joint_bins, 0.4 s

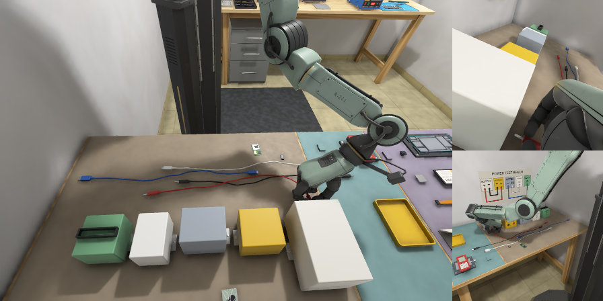R joints 19 22 61 -37 -98 134, 516 -311 24, 12 -21 -97, -85 -53 0, 0, tips 20 42 129, 25 66 132, 8 54 76, -14 52 67. Torso joints 729. Base. Camera 453 -673 564, -33 56 -76, 84 54 3

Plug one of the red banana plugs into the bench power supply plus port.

126 116 132 127 142 124 0 127 127 129 128 130 130 128 128 128 128 128 128 128 128 128 128
